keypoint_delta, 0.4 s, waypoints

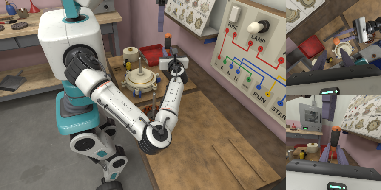R 117 448 844, -8 6 99, 100 0 8, 27. L 79 336 872, 0 100 -1, -10 -1 -100, 56. Base. Camera 649, -2 67 74, 100 2 0

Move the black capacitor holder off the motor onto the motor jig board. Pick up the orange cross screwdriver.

R500500500527500502474500497 L535501475516500500490500500 B500500500
